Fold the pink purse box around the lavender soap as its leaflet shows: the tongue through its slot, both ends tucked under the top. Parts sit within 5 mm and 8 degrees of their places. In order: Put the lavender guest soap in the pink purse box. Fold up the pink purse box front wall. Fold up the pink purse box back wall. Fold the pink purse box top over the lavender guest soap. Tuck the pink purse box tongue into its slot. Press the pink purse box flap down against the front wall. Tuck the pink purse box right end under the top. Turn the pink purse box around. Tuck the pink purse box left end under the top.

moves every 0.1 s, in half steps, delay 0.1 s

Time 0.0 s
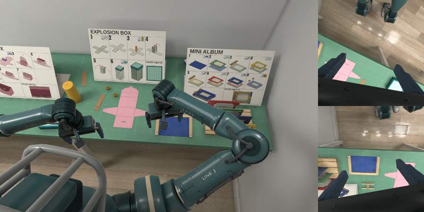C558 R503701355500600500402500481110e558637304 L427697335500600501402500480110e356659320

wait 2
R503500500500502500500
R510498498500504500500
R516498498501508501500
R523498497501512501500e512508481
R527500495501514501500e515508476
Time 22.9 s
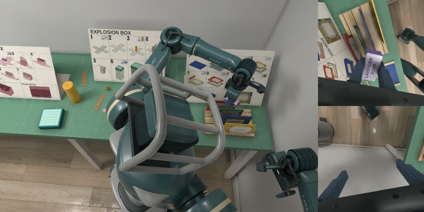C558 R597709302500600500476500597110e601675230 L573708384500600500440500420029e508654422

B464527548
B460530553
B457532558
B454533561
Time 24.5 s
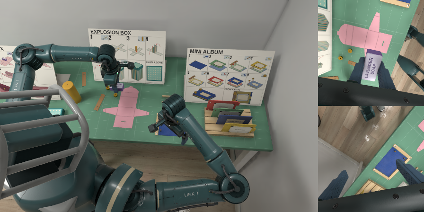C558 R511708346500600500429500570110e552675287 L447708403500600500490500400029e373654402

hold
hold
hold
L500500500
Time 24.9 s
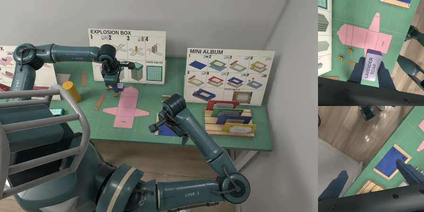C558 R511708346500600500429500570110e553675287 L448708403500600500490500400029e373654402

hold
hold
R486512517497508509460 L500516500
R470526540493520519460 L500536500
R453542566488530530460 L501562501
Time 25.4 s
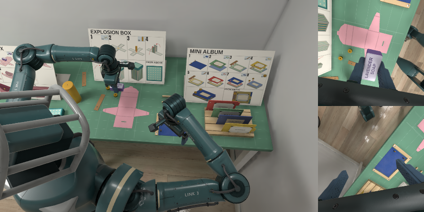C558 R510709347498600500431499572108e552676288 L448709403500600500490500400029e373655402

R439550583487538540460 L501576501
R434556592487542543460 L501586499
R433556596487544543460 L501586499
R433554596485544544460 L501586499
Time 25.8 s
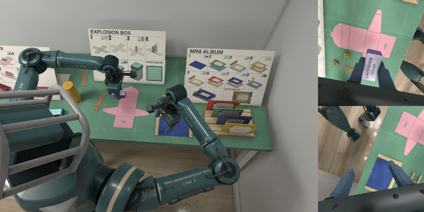C558 R498720364471596494454492588072e549683302 L448725404500600500490500400029e374662403

R433552596485544544463 L503584500
R434552597487544543500 L503584500
R435554599487542543500 L503580500e513534501
R444558590488538536500 L501562499
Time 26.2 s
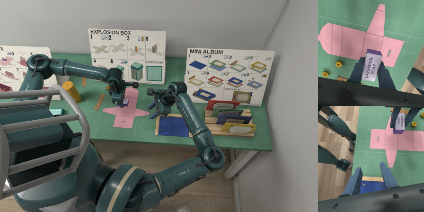C558 R484732384441581498487493599036e541695315 L449744404500600500490500400029e376672404

R453562574491530527500 L503540500
R470558549496518516500 L501520501
R486548526 L500506500500502500500
R496526510501502501500
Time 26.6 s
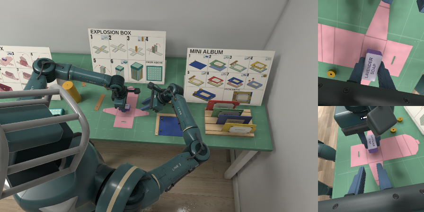C558 R474744400426567506509501600026e531705323 L449754404500600500491500400029e378676404

R499508501
hold
hold
R500500500 L503520500
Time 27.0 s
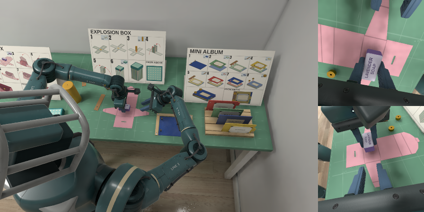C558 R473748401426567507510500600026e530706324 L449754404500600500490500401029e378676404

L504538499501498501500
L503540497
L503526500
L501512499
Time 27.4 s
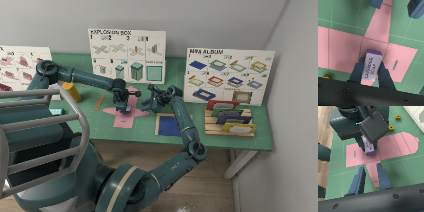C558 R473748401426567507510500600026e530706324 L450760403499600500491500400029e380679404

hold
L500500500
hold
L500500500500500500540
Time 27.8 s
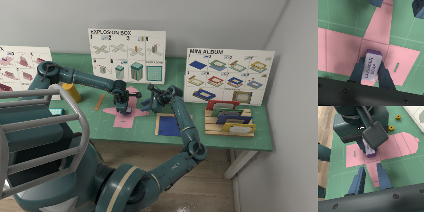C558 R473748401426567507510500600026e530706324 L450761403500600500491500400029e380680404

L500498500500500500540
L500498500500500500540
L500498500500500500540
L500500500500500500540
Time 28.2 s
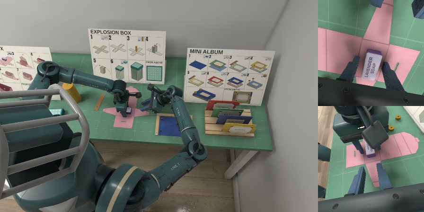C558 R473748401426567507510500600026e530706324 L450761403500600500491500400057e380680404

L500500500500500500540
L500500500500500500540
hold
hold
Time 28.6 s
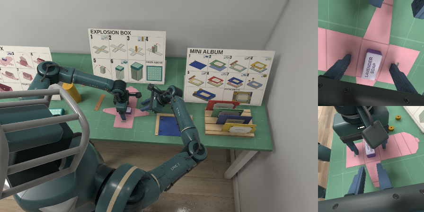C558 R473748401426567507510500600026e530706324 L450761403500600500491500400093e380680404

hold
hold
hold
L500496500
L500478500500504500500
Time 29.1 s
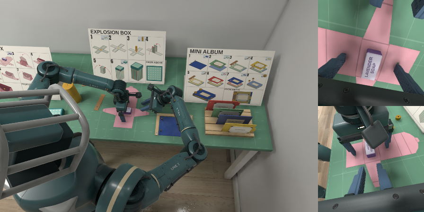C558 R473748401426567507510500600026e530706324 L450761403500600500491500400110e380680404

L500458497500512500500
L500462486499538499500
L498476479499566499500
L495490473499584501500
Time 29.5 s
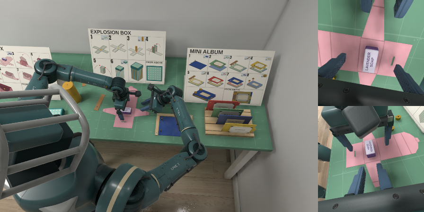C558 R473748401426567507510500600026e530706324 L450754402500600500477500403110e379677404

L498494470499592501500
L499496469500594500500
L498496470500592500500e501488501
L495498470499592501500
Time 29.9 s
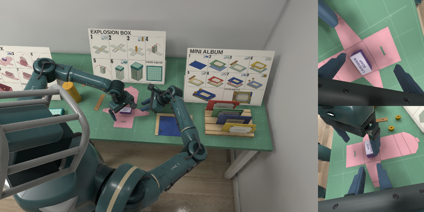C558 R473748401426567507510500600026e530706324 L449753396500600501422500437110e378676404

L498498468499590501500
L496506460497574500500
L496518452499554499500
L496526449500530500500
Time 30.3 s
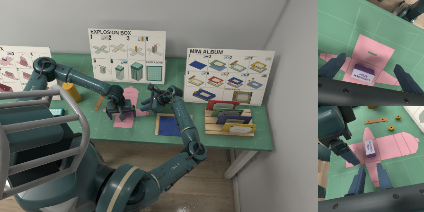C558 R473748401426567507510500600026e530707324 L448753388500600500400500496110e379675404

L495528453
L497518472
L498506490
hold
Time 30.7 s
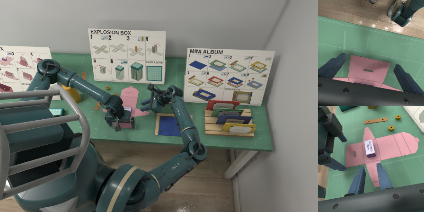C558 R473748401426567507510500600026e530707324 L447758379500600500400500509110e382677404

hold
R490514502 L499514501
R477528503 L499526501
R468540505 L497526500
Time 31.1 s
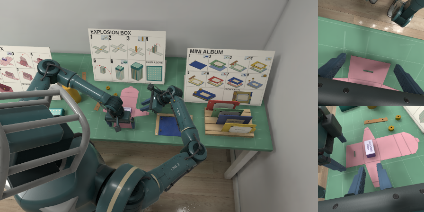C558 R473749401426567507510500600026e529707324 L447759379500600500400500509110e382678404

R466542506500502500500 L500516500
R468542505 L500508500
R475540503 L500506500
R484532502
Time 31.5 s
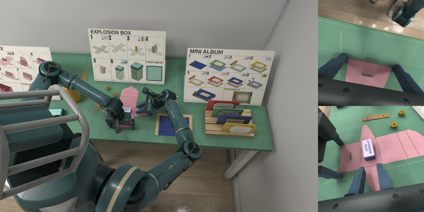C558 R465758402426567507510500599026e525711326 L447762379501600500400501509109e382680403

R494522500
R500516500
R501512501
hold
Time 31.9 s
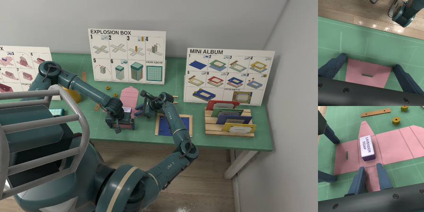C558 R463763402426567508510500599026e523714326 L447762379501600500400501509109e382680403

hold
L500504500499500501497
hold
L500504500500500503497
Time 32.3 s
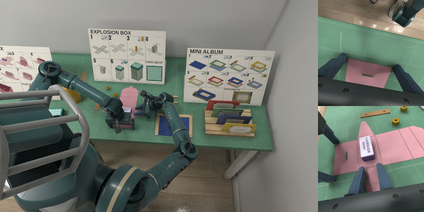C558 R463763403426567508510500599026e522714326 L447762379501600500400501509107e382680403

L500504500501500501497
L499506501500500503497
L497504500500500503497
L497506500500500503497
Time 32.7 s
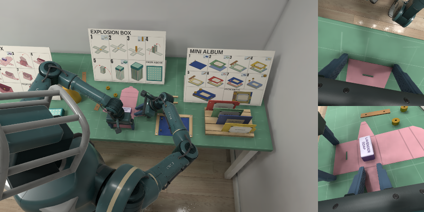C558 R463763403426567508510500599026e522714326 L447762379501600500400501509102e382680403

hold
L499506501500500503497
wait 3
L497504500
L499502501
L497496503
L499484504
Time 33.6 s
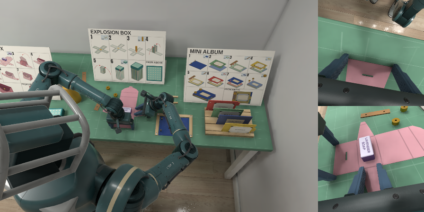C558 R463763403426566508510500599026e522714326 L447762379501600500400501509099e382680403

L499470507
L502458516500500500500
L502452524
R501510499 L503454534
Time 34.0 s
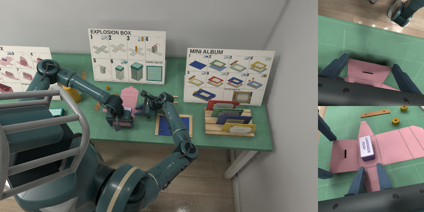C558 R463763403426566508510500599026e522714326 L447757381500600500400500509100e381677404

L504462542e492472500
L505472549
L504482554
L504494557
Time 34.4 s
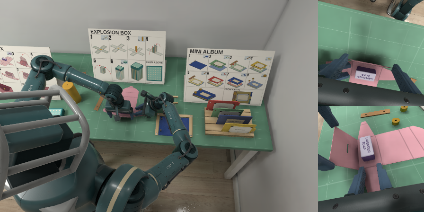C558 R463763403426567508510500599026e522714326 L448748389500600500400500510100e378671404

L504504557
L502512547
L501516534
L499512518
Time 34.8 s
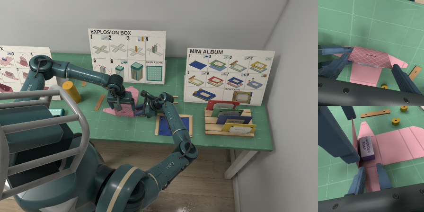C558 R463763403426566508510500599026e522714326 L449747400501600500400501510100e377672404

hold
hold
L497506500
R503510497499500499500 L497506500500498503511
L497504500
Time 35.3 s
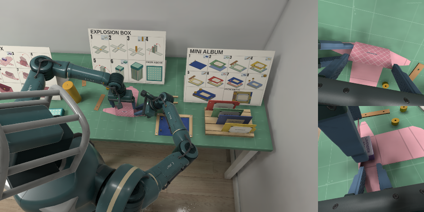C558 R463763403426566508511500599026e522714326 L449748402501600500400501510099e377673404

L497502506
L503496531500500500500
L507492562
L509504589
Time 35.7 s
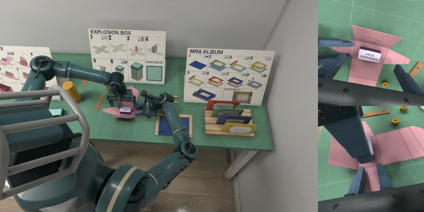C558 R463763403426566508511500599026e522714326 L449748405500600500400500509110e378673404

L509522603
L508536607
L508540599
L504540573
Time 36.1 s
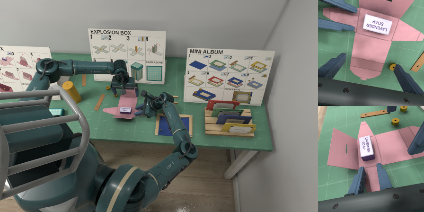C558 R463763403426566508511500599026e522714326 L451751426500600500400500509110e383677403

L502536547
L503522523
L503508508
L501502501
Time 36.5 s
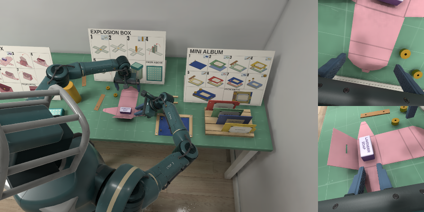C558 R463763403426566508511500599026e522714326 L452758437500600500400500509110e389683402

hold
hold
hold
L501500501
L503502503
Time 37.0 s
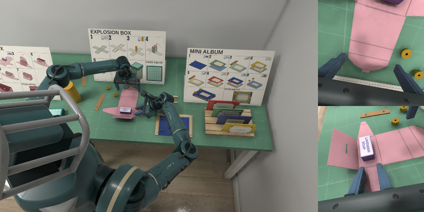C558 R463763403426566508511500599026e522714326 L452758437500600500400500509110e389683402

hold
hold
hold
L504512501499502501500
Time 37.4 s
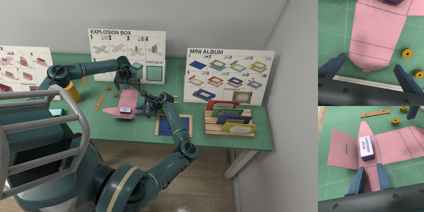C558 R463763403426566508511500599026e522714326 L453758438500600500400500509110e390683402

L507524504
L506526503
L503518500
L500508500
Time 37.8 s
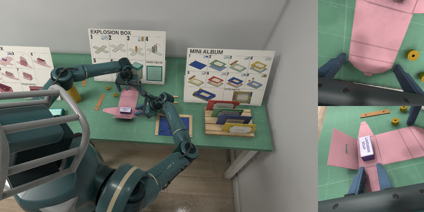C558 R463763403426566508511500599026e522714326 L454762438500600500400500510110e393686400

L500508500
R501510499
hold
L500506500499500501497
hold
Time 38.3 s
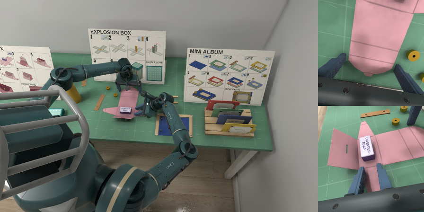C558 R463763403426566508511500599026e522714326 L454762438501600500400501510109e393686400

L497506500500500503497
hold
L497506500500500503497
hold
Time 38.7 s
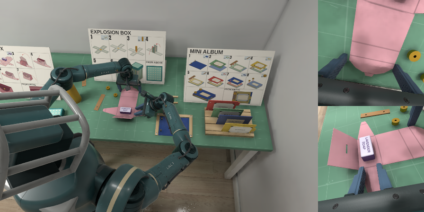C558 R463763403426566508511500599026e522714326 L454762438501600500400501510102e393686400

L496506501500500503497
hold
L496506501500500503497
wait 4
L496504501
L496500501503500503500
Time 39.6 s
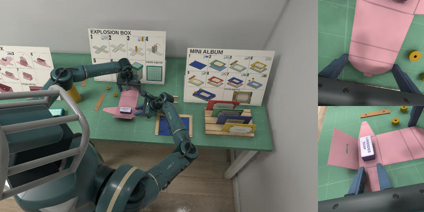C558 R463763403426566508511500599026e522714326 L454762438501600500401501510100e393686400

L496494501516500501500
L497486503528500499500
L499482501534500497500
L500480500537500496497
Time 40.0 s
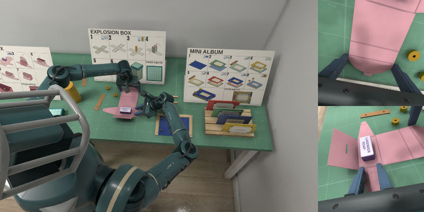C558 R463763403426566508511500599026e522714326 L454761438501599511401500510099e389683402

L503478497537500496497e482460505
L501476496537500496500
L501478496527500498497
L500488497513500498500
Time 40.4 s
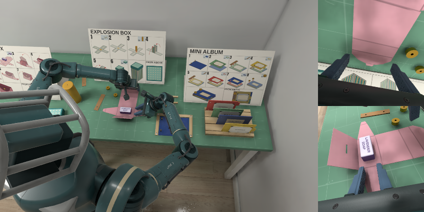C558 R463763403426566508511500599026e522713326 L454756437504592538400500510094e385675403

hold
hold
R500500500500500500500 L500500500500500500500
hold
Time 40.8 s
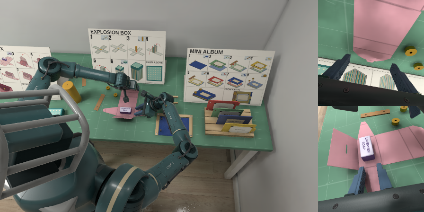C558 R463763403426566508511500599026e522713326 L454754437505590543400500510091e384674403

hold
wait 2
L500502500497500500519
L499506501490500502500
L500508503480500503500
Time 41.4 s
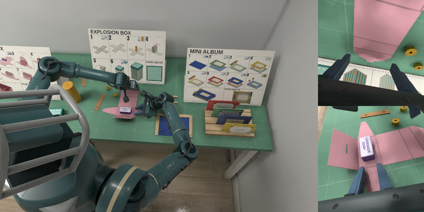C558 R463763403426566508511500599026e522713326 L454754437505590543400500510093e384674403

L500510503472500503500
L499512501466500503500
L499514501463498504500
L499512501465498502500
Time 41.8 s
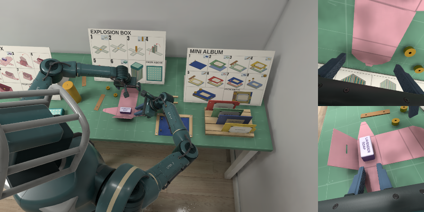C558 R463763403426566508511500599026e522713326 L453756438502597525400500510110e385677403

L499510499469500503500
L499508499475500503500
hold
L499502501497500500500
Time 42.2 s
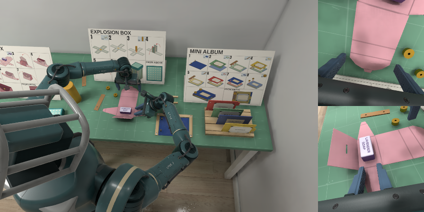C558 R463763403426566508511500599026e522713326 L453758438500600502400500509110e391682401

L499500501500500500500
hold
L501502501
L501512501
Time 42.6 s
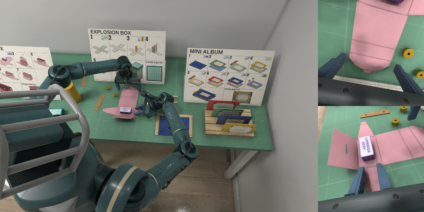C558 R463763403426566508511500599026e522713326 L453758438500600500400500509110e391683401

L500520503
L500520503
L501516501
hold
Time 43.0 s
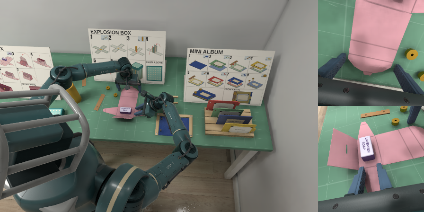C558 R463763403426566508511500599026e522713326 L453761439500600500400500509110e393685401

hold
hold
L499506499499500501497
hold
